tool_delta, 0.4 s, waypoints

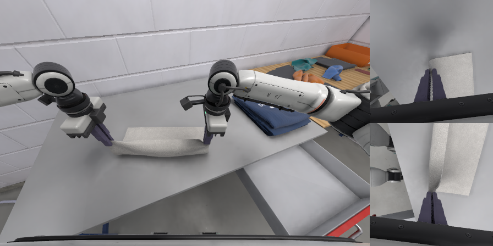R 85 398 268, 0 100 2, 0 -2 100, 3. L -292 399 263, 0 100 2, -1 -2 100, 6. Base. Head 0 48. Camera 1326, 0 74 67, 100 0 0

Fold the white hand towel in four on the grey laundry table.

R500551506505500500499 L500551507505501500501
